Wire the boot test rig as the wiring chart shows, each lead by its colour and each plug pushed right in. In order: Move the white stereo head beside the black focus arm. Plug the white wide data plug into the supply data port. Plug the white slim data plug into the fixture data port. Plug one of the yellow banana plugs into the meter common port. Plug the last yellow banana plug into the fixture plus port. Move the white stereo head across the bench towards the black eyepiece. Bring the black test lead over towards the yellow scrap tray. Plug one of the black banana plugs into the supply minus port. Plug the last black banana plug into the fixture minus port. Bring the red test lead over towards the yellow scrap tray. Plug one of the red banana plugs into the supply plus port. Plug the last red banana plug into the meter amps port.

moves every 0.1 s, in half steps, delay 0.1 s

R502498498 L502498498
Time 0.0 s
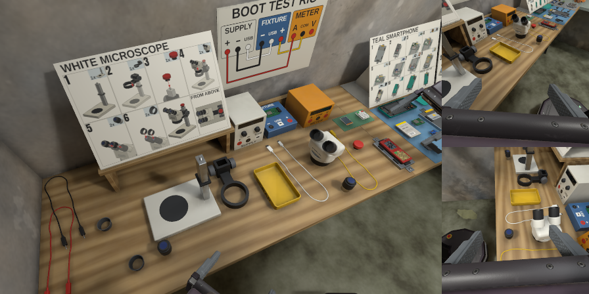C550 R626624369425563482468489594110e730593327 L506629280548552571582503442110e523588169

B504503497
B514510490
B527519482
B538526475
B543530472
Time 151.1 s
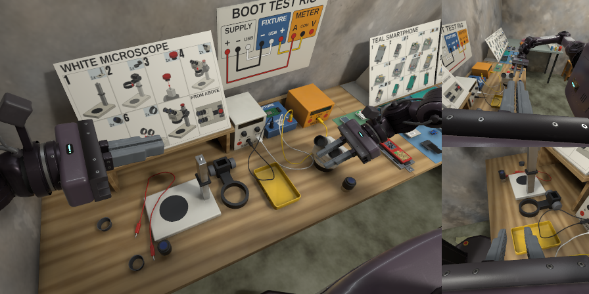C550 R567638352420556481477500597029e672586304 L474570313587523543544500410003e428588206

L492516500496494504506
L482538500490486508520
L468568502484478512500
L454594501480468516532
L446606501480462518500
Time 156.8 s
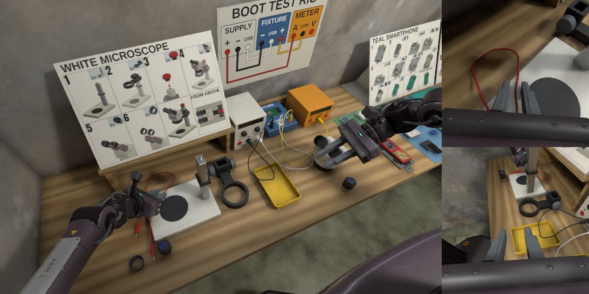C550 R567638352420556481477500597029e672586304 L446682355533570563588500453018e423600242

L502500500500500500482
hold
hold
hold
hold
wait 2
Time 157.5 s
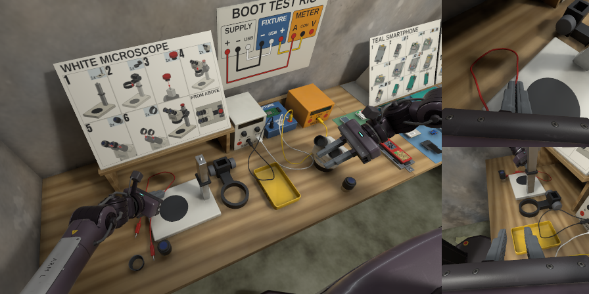C550 R567638352420556481477500597029e672586304 L446682355533570563588500453001e423600242

L500498498
hold
hold
L500488496
L502476492
L504458488
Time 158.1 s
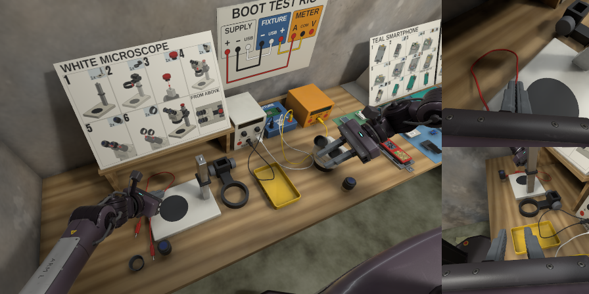C550 R567638352420556481477500597029e672585304 L446681354533570563588500453001e423600242

L502442482502498500500
L496428472506498496500
L490420464510498494500
L489424460512498494500
L490434464510498494500
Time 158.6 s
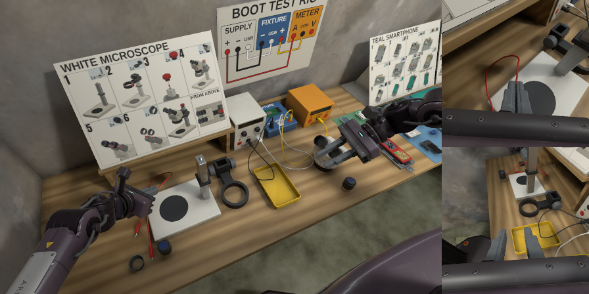C550 R567638352420556481477500597029e672585304 L445663348534566567589501455001e422595230

L494452474508500496500
L496470486506500498500
L498486494502500498500
hold
hold
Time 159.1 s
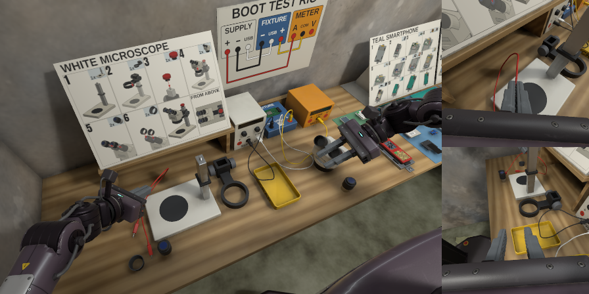C550 R567638352420556481477500597029e672586304 L444654343535562571589500455001e424592220

hold
hold
hold
hold
hold
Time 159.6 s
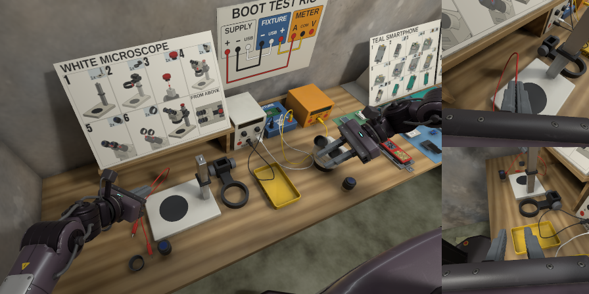C550 R567638352420556481477500597029e672586304 L444654343535562570589500455001e424592220

hold
hold
L500488494502502500507
L500474492504502498500
L500454486506502496500
L498434480508504494500
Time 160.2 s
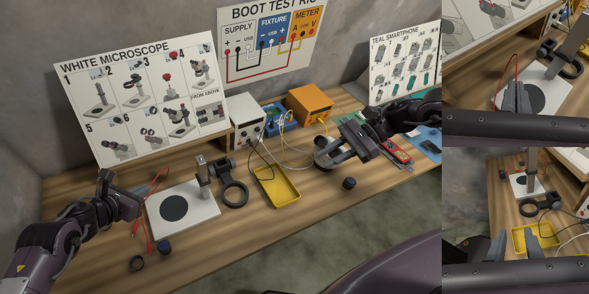C550 R567638352420556481477500597029e672586304 L444650342537560571589500454001e424591218

L496410472510508494507
L496392468512510492500
L496384466514510492500
L496382466516508492500
L498380468516508490500
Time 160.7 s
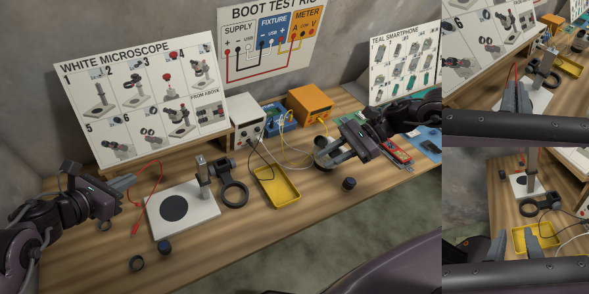C550 R567638352420556481477500597029e672586304 L442624334545549575586500448003e427587207

L502380470514510490500e510502482
L504382476514512490500e502506494
L506386480512512490500e496504504
L508390482510512492500
L510386482512512492500
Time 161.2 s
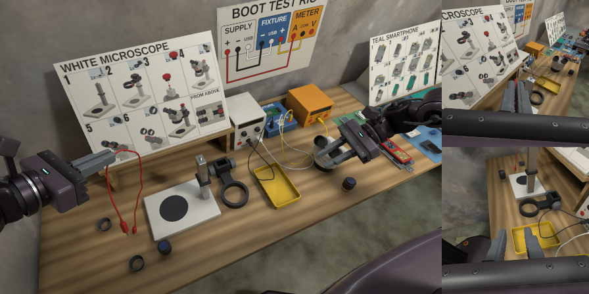C550 R567638352420556481477500597029e672586304 L443592327556535575580500441003e430587202

L510386482512512490500
L514392482512512490500
L524414480510514494500
L536438478506516496500
L550460475504520496500
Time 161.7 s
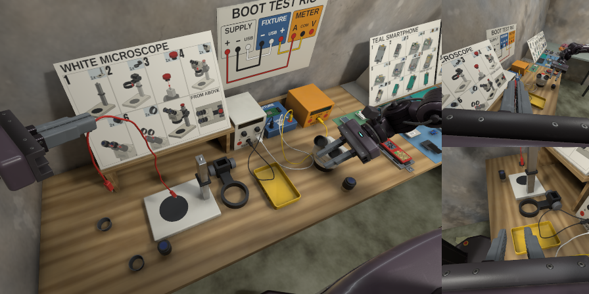C550 R567638352420556481477500597029e672586304 L447565322567524570572500431003e428587206

L562478471502526498500
L568486469502528498500
L566492471502526498500
L558498475500522498500
L548504481500516500500
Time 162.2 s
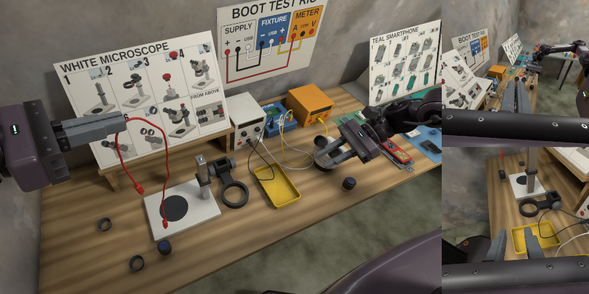C550 R567638352420556481477500597029e672586304 L464560315582521554555500416003e427586207

L542508489500514502500
L538512492500512502500
L532512494500508500500
L524510494500506500500
L514504494
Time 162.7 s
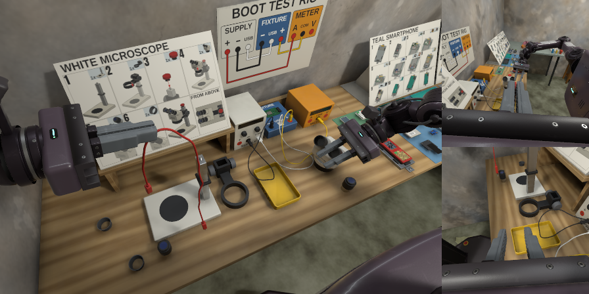C550 R567638352420556481477500597029e672586304 L474563313587522544545500411003e427586208

L506500496500502500500
hold
hold
hold
hold
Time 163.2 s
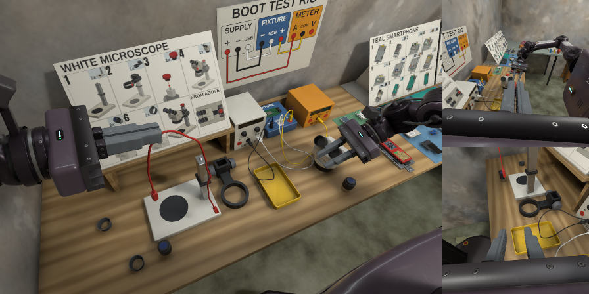C550 R567638352420556481477500597029e672586304 L475563313588522543544500410003e427586208

hold
hold
L500510498500500502500
L502524498
L502542498498500504500
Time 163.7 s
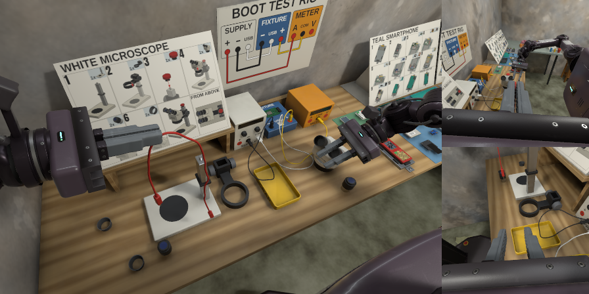C550 R567638352420556481477500597029e672586304 L475565313587523543544500410003e427586208

L504558498498500506500
L506566500496500506500
L510568502496500506500
L524570504496500508500
L538570510496500508500
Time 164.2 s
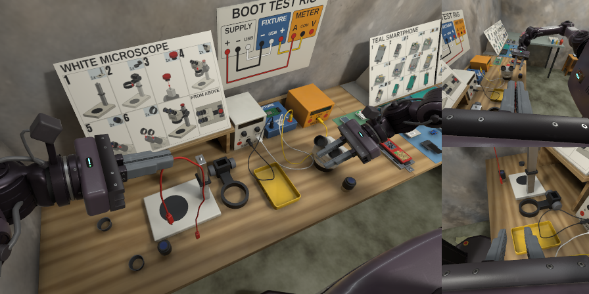C550 R567638352420556481477500597029e672586304 L477582314586528542544500410003e429587205

L548570513496502510500
L550570515496502510500
L550572513496500510500
L546572511496500510500
L538574500496502510500
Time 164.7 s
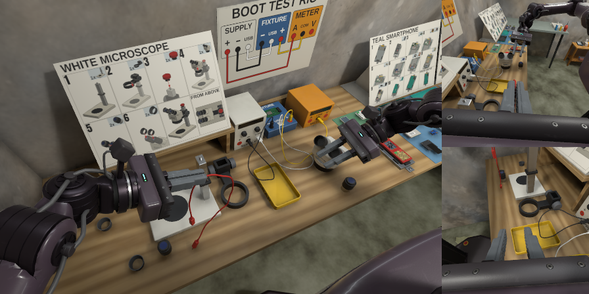C550 R567638352420556481477500597029e672586304 L489602318584538540543500410003e427587209

L530578492494502512500
L522580482494502514500
L514582476494502514500
L512584472494502514500
L512582472494502514500
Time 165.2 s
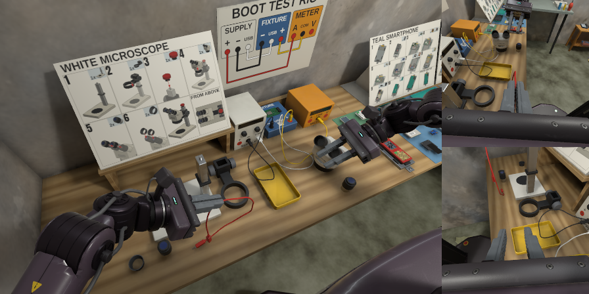C550 R567638352420556481477500597029e672586304 L496624314580549536541500409003e426588212

L520578480496502512500
L530574494496502510500
Re498502502 L542566511496502508500e485516560
L552562523498502508500e483518576
L556560527498502508500
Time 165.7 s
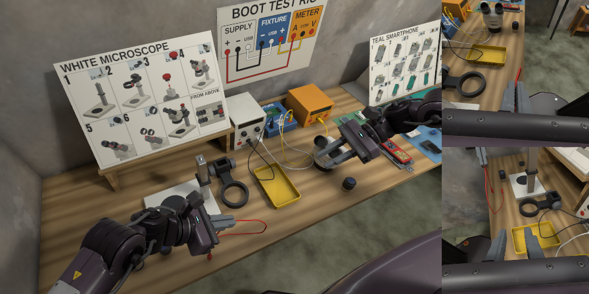C550 R567638352419556481477499597029e672586304 L504645313575558532539500408003e424591219

L556560525498500506500
L556558525498500506500
L554558525498502506500
L554558527498502506500
L554558525498500506500e517532580
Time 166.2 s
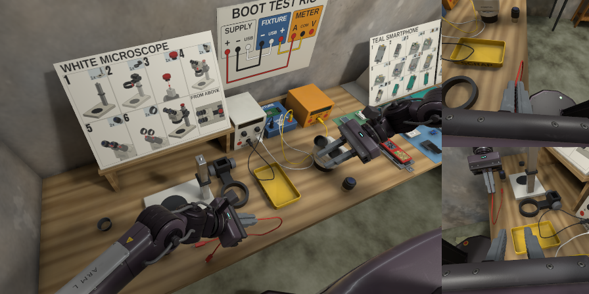C550 R567638352420556481477500597029e672586304 L520662321572563528537500407003e423599242

L548556521498500506500
L538554518498500506500
L530554514498500506500
L526552514500500506500
L524552512498500506500
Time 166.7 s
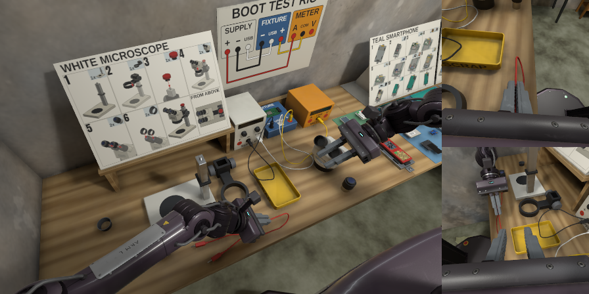C550 R567638352420556481477500597029e672586304 L531677327569568527536500407003e428608260

L520550510498500506500
L516538508
L510524504500500502500
L504512500
hold
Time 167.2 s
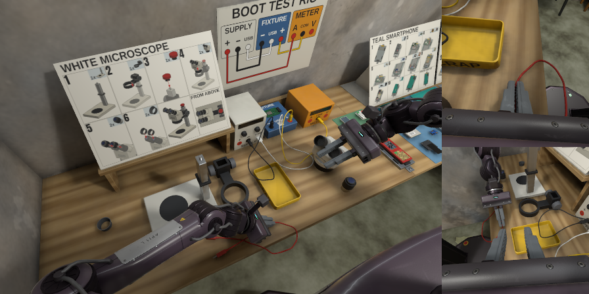C550 R567638352419556481477500597029e672586304 L536688330566570526536500407003e434614267

hold
hold
L500500500
hold
hold
L500500498
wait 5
L500498498500500500527
hold
hold
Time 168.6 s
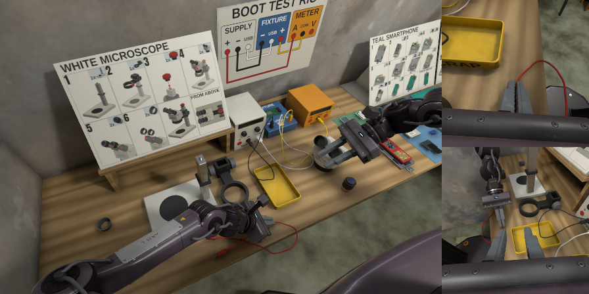C550 R567638352419556481477500597029e672586304 L536688330566571526536500407003e434614268

hold
hold
hold
hold
hold
L496494496
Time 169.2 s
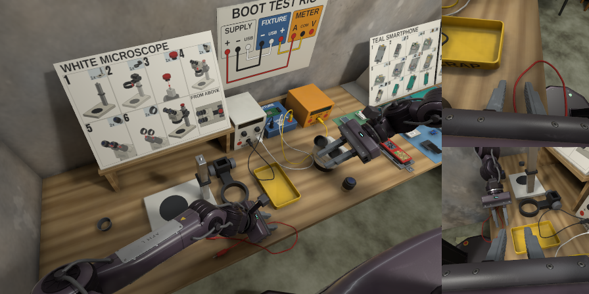C550 R567638352419556481477500597029e672586304 L536688330566571525536500407030e434614268

L490484494
L484466492
L478446490
L476444490
L482458490
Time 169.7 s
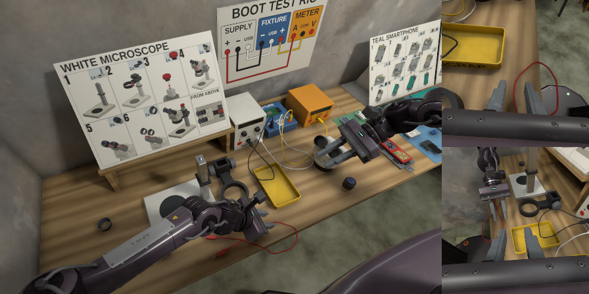C550 R567638352419556481477500597029e672586304 L532679328566571526536500407030e431610265

L488474494
L496488496500500500500
hold
L500500498
hold
hold
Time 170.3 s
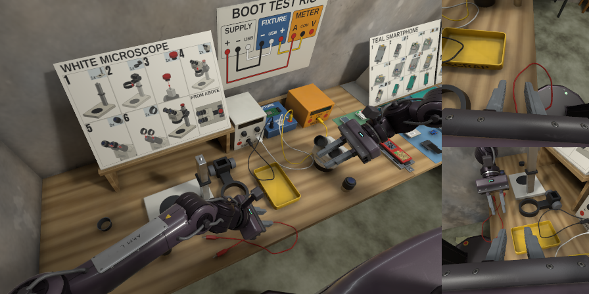C550 R567638352419556481477500597029e672586304 L530675327566571526536500407030e429607262

hold
L498500498
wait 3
L486490498500498500500
L470478496502494500500
L446462495502488498500
R496496494 L426448495502484496500
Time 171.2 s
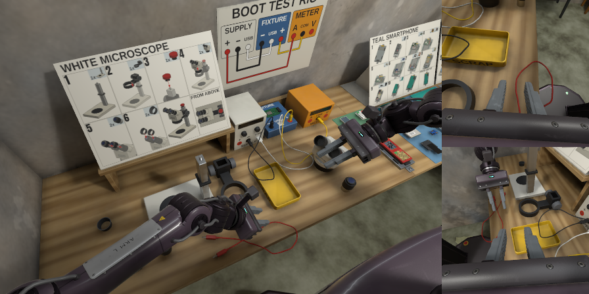C550 R567638353419556481477500597029e672586304 L526672327565571528539501408030e428606259

R488486490 L412438495502482496500
R474478482502498498500 L406434497504480496500
R452482467502496494500 L404434495504480494500
R433490455502494492500 L402434495502480494500
R421496449504494492500 L400440495502480494500
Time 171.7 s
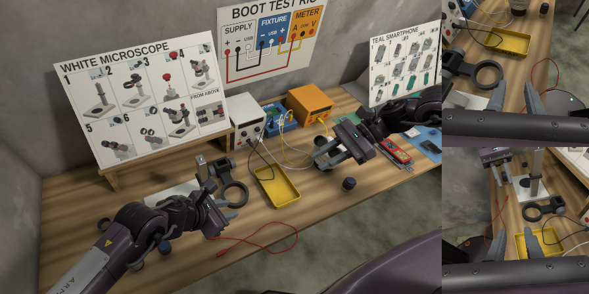C550 R559635347422559480475499597029e671587306 L501654327562567542556501417030e422596235

R415502443504494492500 L396448497504478494505
R411502441504494492500 L388456495502470498500
R411500441502494492500 L382462492502464500500
R413500441502494490500 L378470490502460500500
R413500441504492490500e405532585 L374474490502460500500
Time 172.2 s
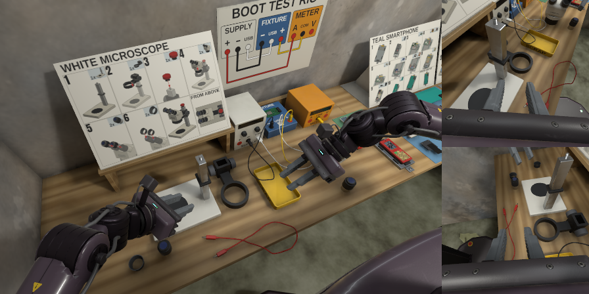C550 R535635332428565477469499595029e659597325 L470642325549564559576501435035e426588211

R413500441504492492500e395520579 L374476490504460498500e525494448
R413502443504494492500e389516569 L376476490506460496500e525500454
R419508445502494492500e383512556 L384478490506464496500
R429518449502494492500 L398480491506468498500
R450546463502496494500 L428486493504476500500
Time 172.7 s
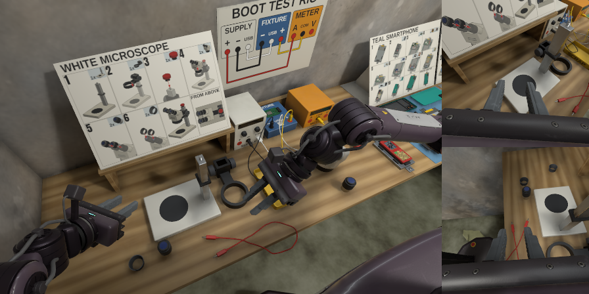C550 R511637317435572474463500593029e630603345 L436636323526560575594500467035e433586197

R470572478 L458490495504486500500
R488590488500498500500 L484492498502494500500
R496600494 L500496498500498500500
R498602496
R496596496
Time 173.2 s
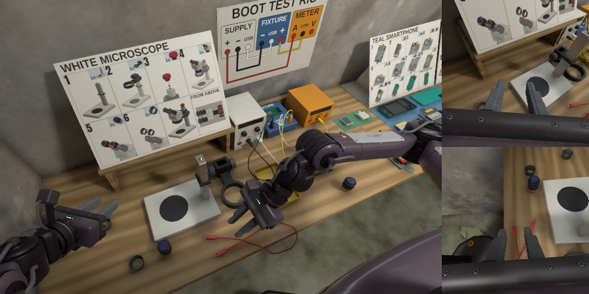C550 R504660313438574473461500592029e620613346 L427634323519559579597500476035e434586194

R498572498
R500544498502500500500
R502520498
hold
hold
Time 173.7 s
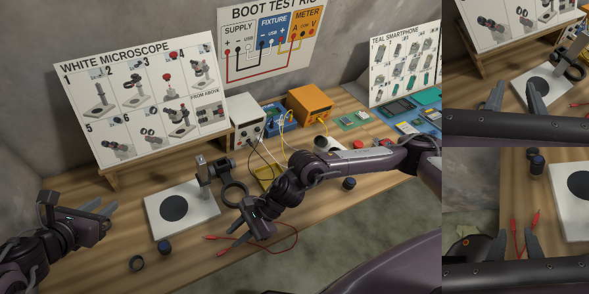C550 R503674312438574474460499592029e620621342 L427634323519559579597500476035e434586194

hold
hold
hold
R504498500 L504496500
L506496500
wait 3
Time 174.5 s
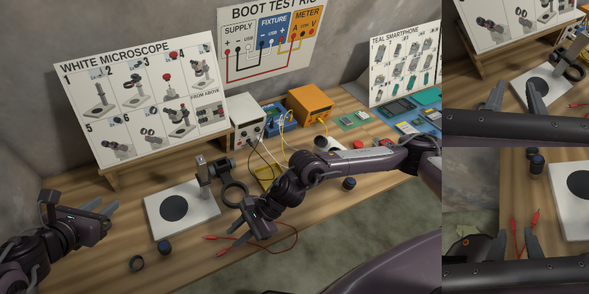C550 R503674312438574474460499592029e620621342 L428634323519559579597500476035e434586194

R494508492500498500496
R484520486500494500493
R472534480498492500500
R468540478498492500504
R476538480500492502500
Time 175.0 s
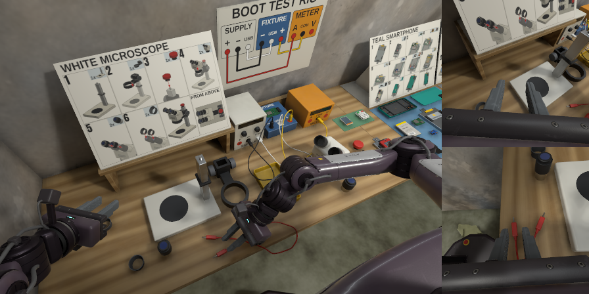C550 R498680309439574470456500590022e615623342 L428634323519559579597500476035e434586194

R486530488
R494524492
R498522496500500500500
R500512498
hold
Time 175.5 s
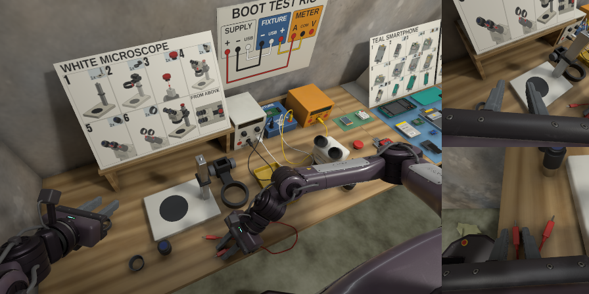C550 R495687307440574469454500589022e610627341 L428634323519559579597500476035e434586194

hold
R502498500500500500478
hold
hold
hold
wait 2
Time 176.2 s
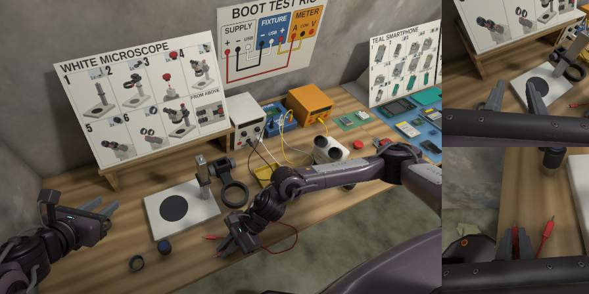C550 R495687307440574468454500589010e610627341 L428634323519559579597500476035e434586194

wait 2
R502486498
R502468500
R506448508500504500500
R514432520500512498500
R529426550502534496500
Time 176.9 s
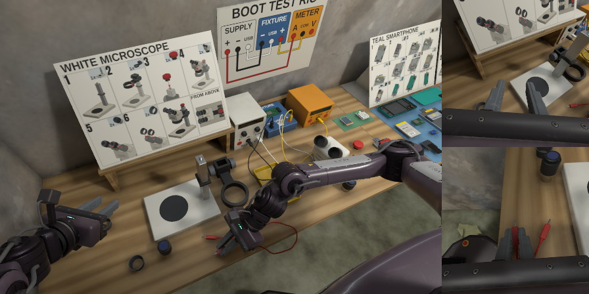C550 R495681307440573469455500589010e611625342 L428634323519559579597500476035e434586194

R545428581502556496500
R555426599502568500500
R559426607502572504500
R555432613502574508500
R550444617502574510500
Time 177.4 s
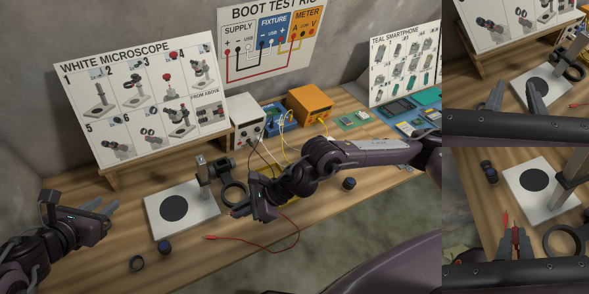C550 R507661329433574503504499600010e627616342 L428634323519559579597500476035e434586194

R540468623500572506500
R530490628498570500500
R520512634500568498500
R514528632502568498500e448504521
R514542620502562498500
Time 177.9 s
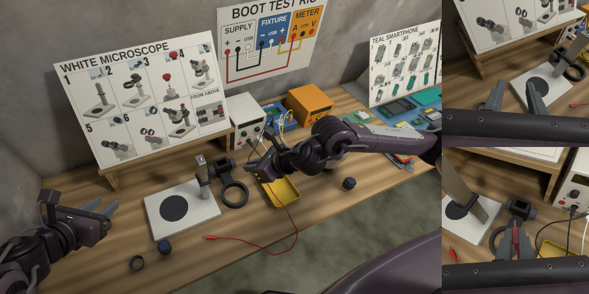C550 R517654364447572545566501575010e628612343 L428634323519559579597500476035e434586194

R513552606502552500500
R513572582498538500500
R511584562496524498500
R505572546498514498500
R498552536498506498500
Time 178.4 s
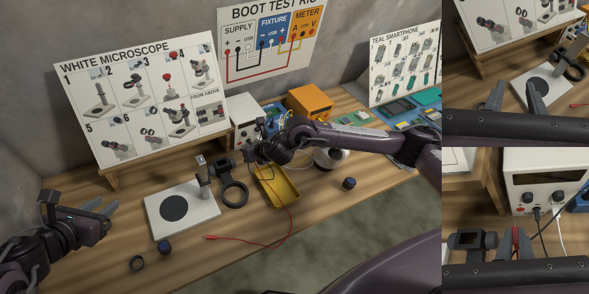C550 R520670390472573562591500541010e618616345 L428634323519559579597500476035e434586194

R494534530
R492520524500500500500
R496510512
hold
R502500498
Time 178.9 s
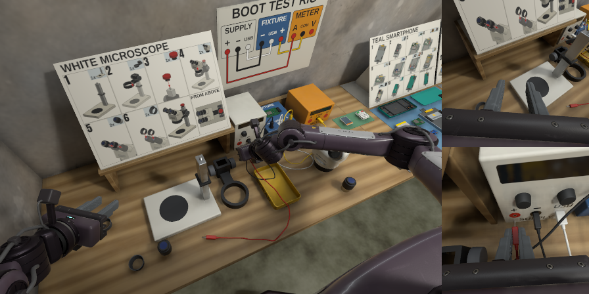C550 R518679398474574563593500538010e614617345 L428634323519559579597500476035e434586194

hold
hold
hold
R502500498
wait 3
R502498500
R504498504
R502498506
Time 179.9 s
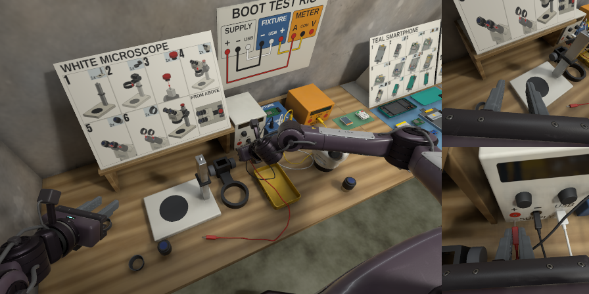C550 R518679398474574563593500538010e614618345 L428634323519559579597500476035e434586194

R500498508
R498498508
R498498508
R498498508
R498498508
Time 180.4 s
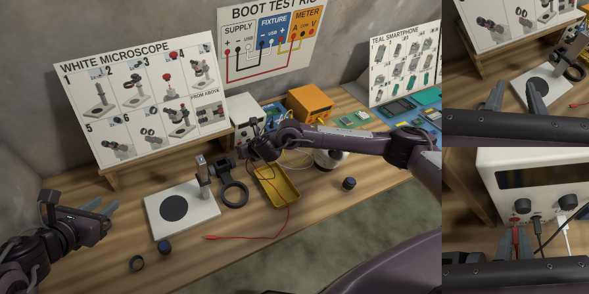C550 R517679401474574563593500538010e613617345 L428634323519559579597500476035e434586194

R498498510
R498498510
R498498512
R498498512
R496498514
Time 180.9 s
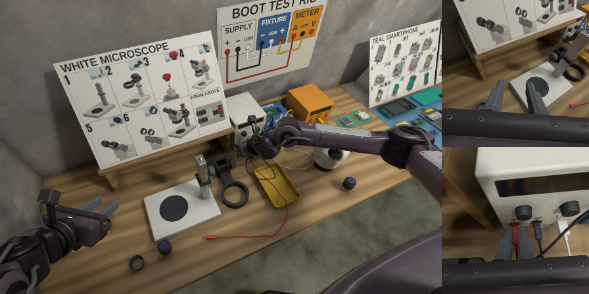C550 R517679402475574562592500538010e612617346 L428634323519559579597500476035e434586194

R496498516
R496498514
R498498510
hold
hold
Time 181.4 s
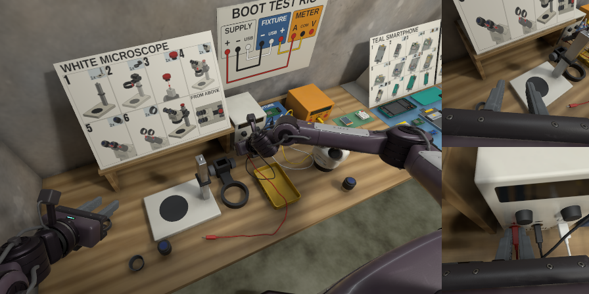C550 R516679404475574562592500538010e610617346 L428634323519559579597500476035e434586195

hold
R500498504
R502498498
hold
R502498498
hold
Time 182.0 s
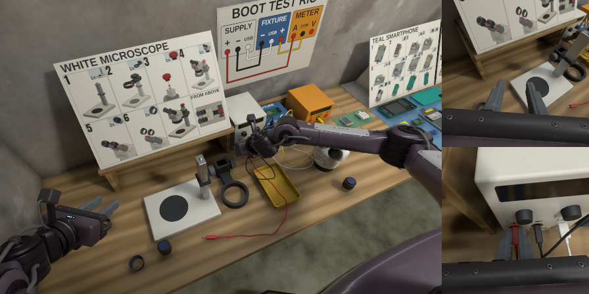C550 R516679404475574563593500538010e611617346 L428634323519559579597500476035e434586195

hold
R502498498500500500515
hold
hold
hold
hold
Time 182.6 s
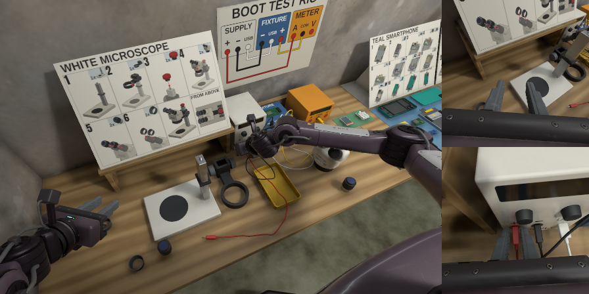C550 R516679404475574563593500538024e611617346 L428634323519559579597500476035e434586194

hold
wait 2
R506486490
R510470478
R514454464
R513450450500498500505
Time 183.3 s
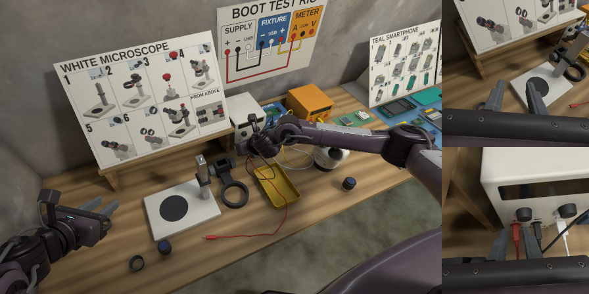C550 R517676401474574563592500538025e613616346 L428634323519559579597500476035e434586194

R497464426494482492500
R479486404490466484503
R467500392488458482500
R463506386486456482504
R463506386488456482500
